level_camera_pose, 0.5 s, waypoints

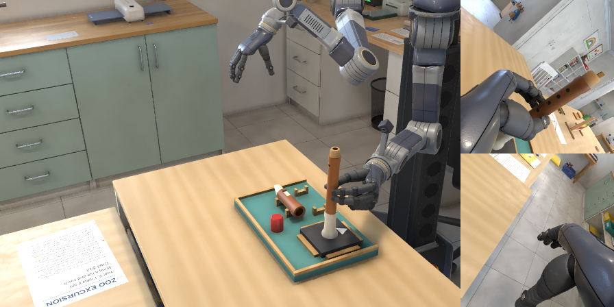R 41 574 1583, 0 100 0, -93 0 -37, 96, tips 15 -12 123, 21 106 124, 4 106 125, -13 107 122, -28 104 102. L 191 637 1004, -96 0 -28, -28 0 96, 17, tips 18 -31 124, 24 -63 126, 7 -63 125, -10 -43 56, -22 -42 51. Base. Camera 1585, -3 47 88, 100 5 0
R510643646500600500407500463096t500500500i500500500m500500500r500500500l500500500 L548659501404500472472500596017t500500500i500500500m500500500r500500500l500500500 B500500500

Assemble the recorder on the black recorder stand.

R510643645 L548660501404502472472498596002t500466484i497520492m498517492
